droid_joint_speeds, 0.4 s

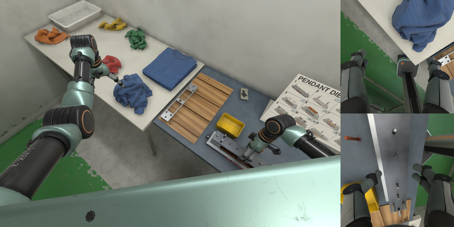R joints -29 53 110 58 -79 -121, 265 -396 92, -14 16 -98, -68 70 21, 68, tips 0 -43 145, 12 42 147, -12 41 147. L joints 51 0 48 0 -99 90, 657 237 218, 0 0 -100, 0 -100 0, 126, tips 0 75 145, 12 -74 147, -12 -74 147. Torso joints 863. Base. Camera 120 -11 807, 50 -7 -87, -14 -99 0

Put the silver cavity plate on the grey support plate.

[0.15, 0.03, -0.03, 0.07, -0.12, -0.01, 0.57, 0.000, 0.026, 0.003, 0.000, -0.026, 0.000, 0.000, -0.026, 0.000, 0.01, 0.00, -0.01, 0.00, 0.01, 0.00, 0.00, 0.000, 0.000, 0.000, 0.000, 0.000, 0.000, 0.000, 0.000, 0.000, 0.000, 0.000, 0.000, 0.000]
